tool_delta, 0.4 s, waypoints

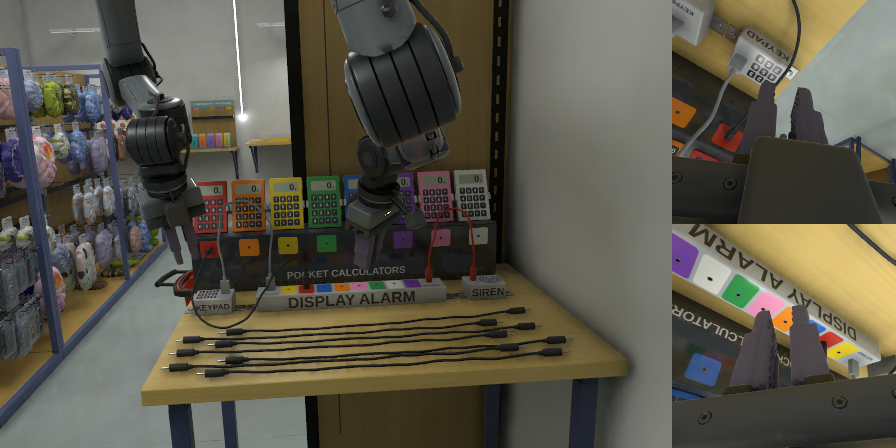R 45 277 956, -14 92 37, -64 20 -74, 15. L -268 248 928, 5 94 33, -90 19 -40, 16. Base. Camera 1185, -1 22 98, 100 4 0

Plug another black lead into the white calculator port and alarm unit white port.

R575456475497534463500 L540470499483502453500 B500500500
